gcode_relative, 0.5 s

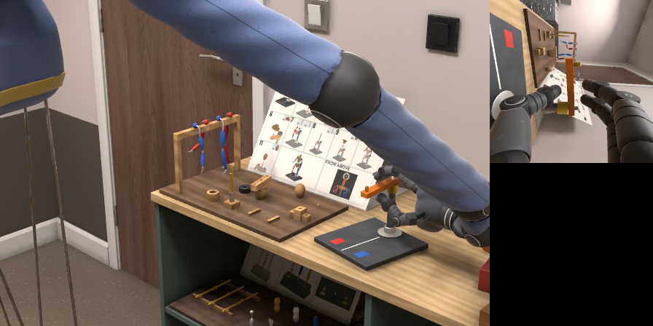R 727 -552 144, 27 96 2, -1 -2 100, 36, tips 0 -30 176, 15 28 178, -15 28 178. Base. Camera -769 -1289 825, 75 56 -35, 60 -80 -1

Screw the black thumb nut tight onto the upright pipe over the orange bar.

G91 G1 X-3.6 Y-13.5 Z-1.3
